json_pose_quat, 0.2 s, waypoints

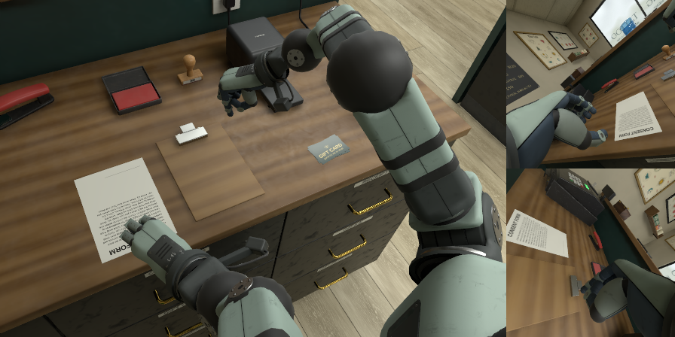R 481 -395 1030, 10 3 -99, 99 3 10, 0, tips 18 37 68, 15 40 105, 5 37 62, -8 34 55. L 489 -76 1055, 36 -33 -87, -86 24 -45, 32, tips 13 -19 104, 18 -63 105, 3 -65 105, -10 -63 102. Camera 296 184 1641, 13 -60 -79, -95 -30 6
{"right": {"position": [0.481, -0.395, 1.030], "rotation": [0.026, 0.697, 0.716, 0.045], "gripper": 0.000, "thumb": [0.018, 0.037, 0.068], "index": [0.015, 0.040, 0.105], "middle": [0.005, 0.037, 0.062], "ring": [-0.008, 0.034, 0.055]}, "left": {"position": [0.489, -0.076, 1.055], "rotation": [0.052, -0.566, 0.785, -0.246], "gripper": 0.032, "thumb": [0.013, -0.019, 0.104], "index": [0.018, -0.063, 0.105], "middle": [0.003, -0.065, 0.105], "ring": [-0.010, -0.063, 0.102]}}

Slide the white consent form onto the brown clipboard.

{"right": {"position": [0.521, -0.379, 1.016], "rotation": [0.035, 0.693, 0.718, 0.060]}, "left": {"position": [0.492, -0.076, 1.032], "rotation": [0.062, -0.520, 0.794, -0.309], "gripper": 0.030, "thumb": [0.013, -0.021, 0.104], "index": [0.018, -0.060, 0.105], "middle": [0.003, -0.061, 0.105], "ring": [-0.010, -0.062, 0.102]}}
